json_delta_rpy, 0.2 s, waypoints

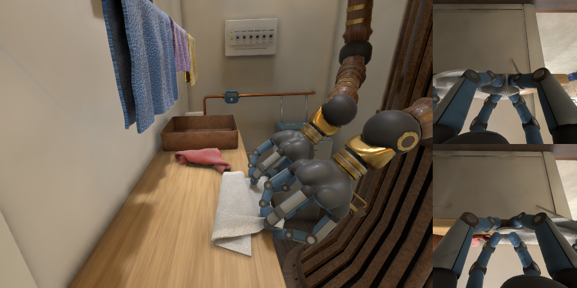R 430 75 867, 69 -1 -72, 50 72 48, 28, tips 0 -24 177, 25 0 177, 0 24 177, -25 0 177. L 433 256 869, 71 0 -70, -50 70 -51, 19, tips 0 21 174, 18 0 173, 0 -17 172, -17 0 172. Base. Camera 534 632 1202, 3 -93 -36, -100 -2 -3

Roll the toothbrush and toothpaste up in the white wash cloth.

{"right": {"position": {"x": -1.3, "y": 0.2, "z": 1.6}, "grip": 0.05, "thumb": {"thumb_x": 0.0, "thumb_y": 5.2, "thumb_z": -2.1}, "index": {"index_x": -6.7, "index_y": 0.0, "index_z": -2.6}, "middle": {"middle_x": 0.0, "middle_y": -6.7, "middle_z": -2.6}, "ring": {"ring_x": 6.7, "ring_y": 0.0, "ring_z": -2.6}}, "left": {"position": {"x": -1.4, "y": 0.1, "z": 1.5}, "grip": 0.01, "thumb": {"thumb_x": 0.0, "thumb_y": -3.5, "thumb_z": -1.0}, "index": {"index_x": -4.9, "index_y": 0.0, "index_z": -2.0}, "middle": {"middle_x": -0.1, "middle_y": 4.0, "middle_z": -1.6}, "ring": {"ring_x": 4.0, "ring_y": 0.0, "ring_z": -1.0}}, "base": {"forward": -0.1, "left": 0.0, "turn_left": 0.0}}
